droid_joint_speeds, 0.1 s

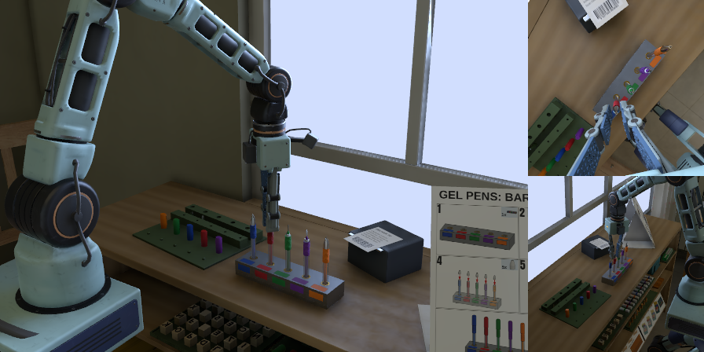R joints 3 17 -18 113 7 51 17, 437 -137 138, 1 0 -100, -67 -74 0, 19. Torso joints 284. Camera -509 -759 644, 78 52 -34, 56 -83 -1

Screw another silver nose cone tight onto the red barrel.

[0.30, 0.03, 0.37, -0.08, -0.17, 0.09, -1.96, 0.86, 0.000]
